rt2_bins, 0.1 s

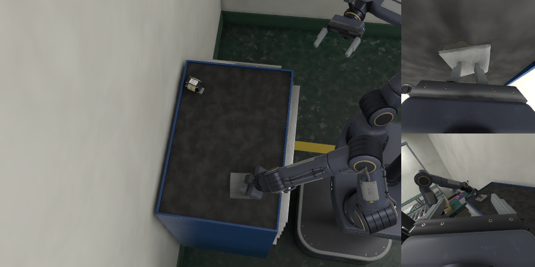R 272 -302 328, 44 89 -7, 84 -44 -32, 110. L 518 135 18, 50 -9 -86, 17 99 0, 30. Camera 471 589 1667, 14 -36 -92, -98 -16 -8

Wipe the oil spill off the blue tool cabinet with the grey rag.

0 128 128 128 128 128 128 0 122 128 128 128 128 128 185
